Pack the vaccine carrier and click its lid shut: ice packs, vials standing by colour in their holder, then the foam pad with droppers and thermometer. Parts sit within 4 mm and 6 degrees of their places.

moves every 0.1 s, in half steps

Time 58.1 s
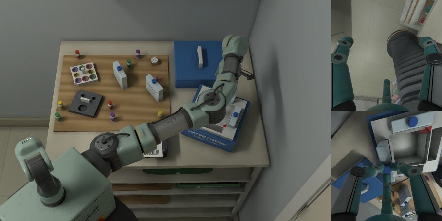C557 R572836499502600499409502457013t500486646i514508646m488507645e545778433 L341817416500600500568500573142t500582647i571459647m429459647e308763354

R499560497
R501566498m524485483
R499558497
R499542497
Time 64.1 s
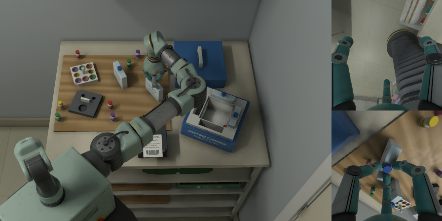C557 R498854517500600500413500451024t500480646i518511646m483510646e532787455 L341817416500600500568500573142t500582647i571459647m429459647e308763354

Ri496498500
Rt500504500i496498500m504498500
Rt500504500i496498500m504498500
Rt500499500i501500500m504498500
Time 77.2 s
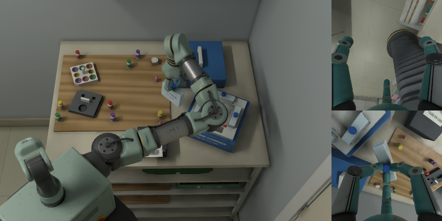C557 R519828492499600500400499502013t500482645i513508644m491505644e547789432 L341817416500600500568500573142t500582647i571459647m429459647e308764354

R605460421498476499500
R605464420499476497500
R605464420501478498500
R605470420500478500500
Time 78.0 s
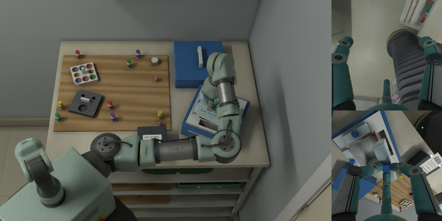C557 R554823466499600500403499477012t500483645i513508644m491505644e553780398 L341817416500600500568500573142t500582647i571459647m429459647e308764354

R535548472499492497500e502528475
R515538486
R504522495
hold
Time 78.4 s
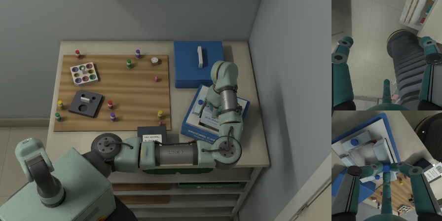C557 R557830464500600500403500474012t500483645i513508644m491505644e554784395 L341817416500600500568500573142t500582647i571459647m429459647e308764354

hold
hold
R495500496500496500500
R488506498499494497500i478483483m520488485
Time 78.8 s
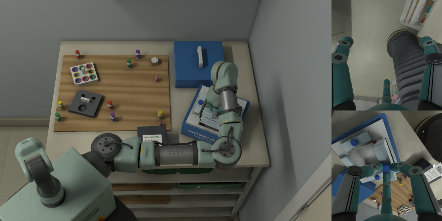C557 R557831464500600499404500474012t500483645i513508644m491505644e554784395 L341817416500600500568500573142t500582647i571459647m429459647e308764354

R488514498499494497500
R492518499
R499518497
R501518498
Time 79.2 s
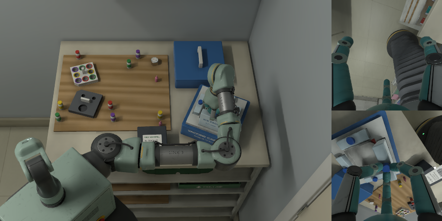C557 R556834464502600499404501472013t500482645i513508644m491505644e554786395 L341817416500600500568500573142t500582647i571459647m429459647e308764354

hold
hold
R499498496
hold
hold
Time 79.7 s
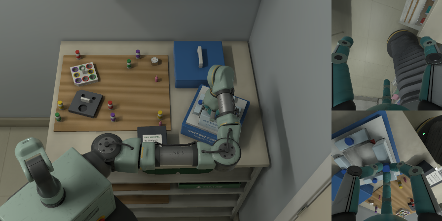C557 R556836464502600499404501472013t500482645i513508644m491505644e554787395 L341817416500600500568500573142t500582647i571459647m429459647e308764354

R501516498
R501538498
R501560498
R499566497e497550501
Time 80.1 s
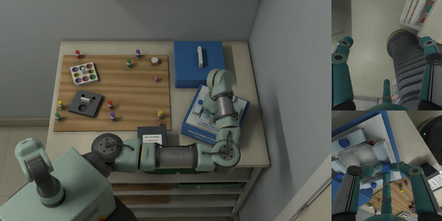C557 R556843464501600499404501472013t500482645i513508644m491505644e554791395 L341817416500600500568500573142t500582647i571459647m429459647e308764354

R499558497e497546503
R499542497
R499522496
hold
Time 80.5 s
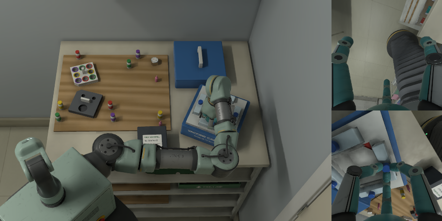C557 R556851464502600499404501472013t500483645i513508644m491505644e553797394 L341817416500600500568500573142t500582647i571459647m429459647e308763354

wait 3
Rt500515492i483487488m515490490
R501496498t500505498i494495497m505496497
R501494498t500499500i501500500m499500500
R501490498t500498500i502501500m498501500
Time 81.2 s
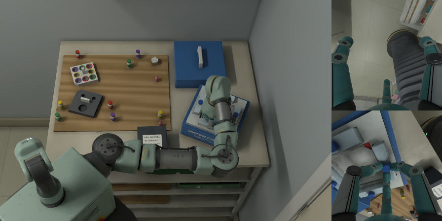C557 R556851464502600499404501472015t500481645i514508645m490505645e553797394 L341817416500600500568500573142t500582647i571459647m429459647e308763354

R496474499
R487458502
R455458514
R423470529t500500501i502501501m494504501
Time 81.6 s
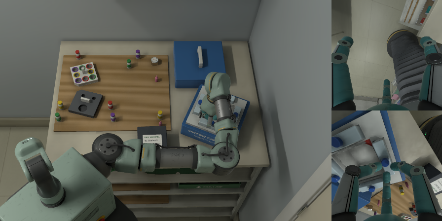C557 R554846465502600499404501472017t500480645i515509645m489506644e554794395 L341817416500600500568500573142t500582647i571459647m429459647e308763354

R394492540502502501500t500499501i503502501m493505501e497518560
R383510545m493504502e493532571
R379524546501504503500t500498501i502502501e488544578
R379528546i502501501m498501501e484540583
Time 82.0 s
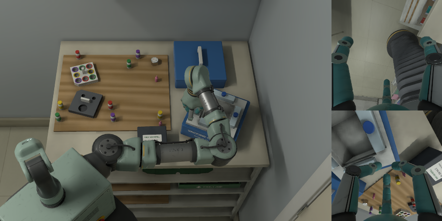C557 R534847473502600499404501473026t500479646i518510646m482510646e553798406 L341817416500600500568500573142t500582647i571459647m429459647e308764354

R379530546501504503500e479540588
R382532544501502503500m499501500e474538590
R393534542501502503500e472536583
R408538534501502503500
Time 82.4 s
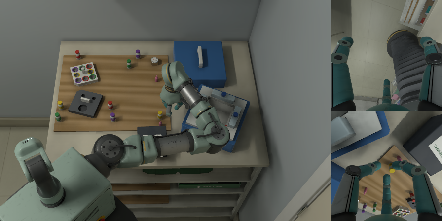C557 R513853481501600500403500474028t500478646i519511646m481511646e549805421 L341817416500600500568500573142t500582647i571459647m429459647e308763354

R437538523
R462534512
R484520503
R494508498
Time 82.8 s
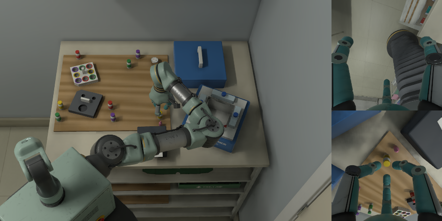C557 R505859485500600500403500475028t500478646i519511646m481511646e546808428 L341817416500600500568500573142t500582647i571459647m429459647e308763354

hold
hold
hold
R501500498
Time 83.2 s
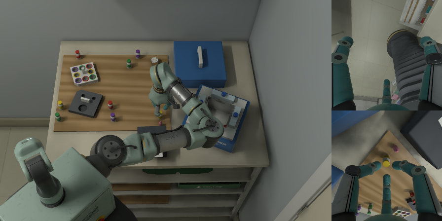C557 R504860485500600500403500475028t500478646i519511646m481511646e546809428 L341817416500600500568500573142t500582647i571459647m429459647e308763354

R503504499
R503508499
R503512499
R501518498
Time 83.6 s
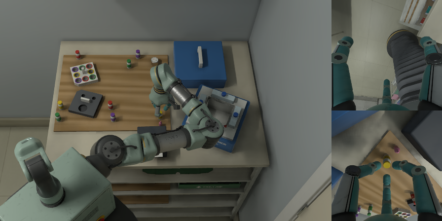C557 R505862485500600500403500475028t500478646i519511646m481511646e545809427 L341817416500600500568500573142t500582647i571459647m429459647e308763354

R499524496
R499524496
R501518498
R501510498
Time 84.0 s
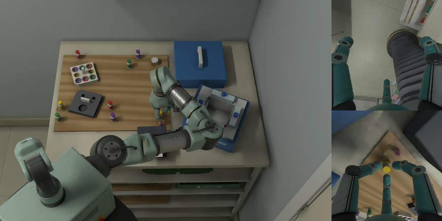C557 R505866485500600500403500475028t500478646i519511646m481511646e545811427 L341817416500600500568500573142t500582647i571459647m429459647e308763354

R501502498
hold
hold
Rt500504500i497498500m503498500
Rt500505500i496498500m504498500
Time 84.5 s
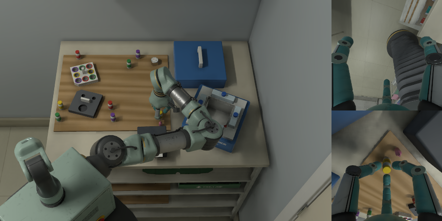C557 R505866485500600500403500475026t500480646i518510647m482511646e545811427 L341817416500600500568500573142t500582647i571459647m429459647e308763354

Ri496498500m504498500
Rt500505500i496498500m504498500
Rt500505500i496498500m504498500
Rt500505500i496498500m504497500
